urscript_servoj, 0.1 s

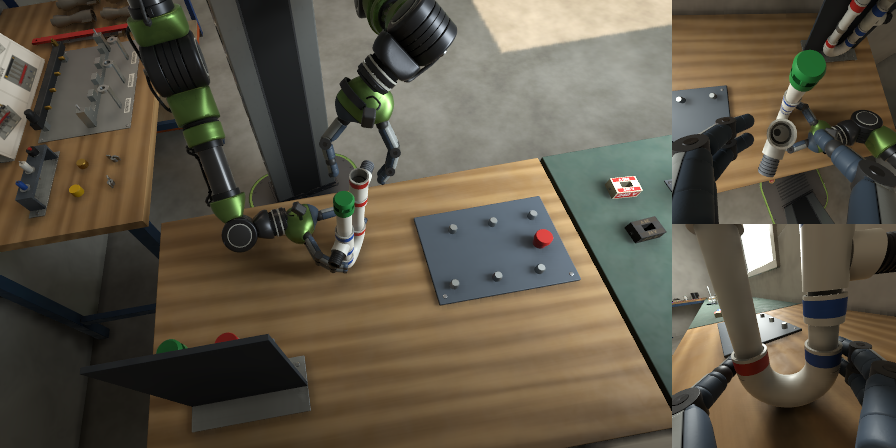R joints 3 9 40 87 -87 -36, 519 -30 51, 69 71 -11, 72 -70 -1, 96, tips 0 -54 145, 12 60 146, -12 59 146. L joints -15 2 116 50 -96 83, 497 0 252, 40 -29 -87, -46 -88 8, 65, tips 0 42 146, 12 -40 147, -12 -41 147. Torso joints 775. Base. Camera 890 -160 810, -48 13 -87, 38 92 -7
servoj([0.0545, 0.1641, 0.6990, 1.5221, -1.5109, -0.6310]) # right
rq_move(60) # right
set_thumb([0.000, -0.054, 0.145]) # right
set_index([0.012, 0.060, 0.146]) # right
set_middle([-0.012, 0.059, 0.146]) # right
servoj([-0.2547, 0.0327, 2.0206, 0.8731, -1.6737, 1.4455]) # left
rq_move(123) # left
set_thumb([0.000, 0.042, 0.146]) # left
set_index([0.012, -0.040, 0.147]) # left
set_middle([-0.012, -0.041, 0.147]) # left
set_torso([0.775])
set_base([0.000, 0.000, 0.0000])

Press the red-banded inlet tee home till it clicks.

servoj([0.0549, 0.1647, 0.6962, 1.5221, -1.5111, -0.6312]) # right
rq_move(90) # right
set_thumb([0.000, -0.014, 0.140]) # right
set_index([0.012, 0.021, 0.145]) # right
set_middle([-0.012, 0.024, 0.145]) # right
servoj([-0.2910, 0.1179, 1.9977, 0.8183, -1.7401, 1.6923]) # left
rq_move(121) # left
set_thumb([0.000, 0.043, 0.146]) # left
set_index([0.012, -0.041, 0.147]) # left
set_base([0.000, 0.000, -0.0001])
